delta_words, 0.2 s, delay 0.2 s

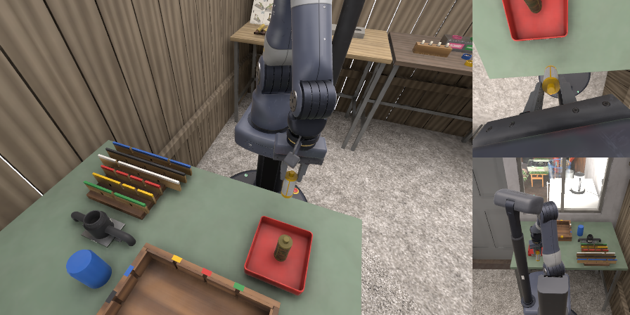R 145 455 373, 0 100 -1, -99 0 16, 32. Base. Camera 590, 0 72 69, 100 0 0

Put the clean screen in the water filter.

R left 56 up 59 near 10 cw 11 close 5 B500500500
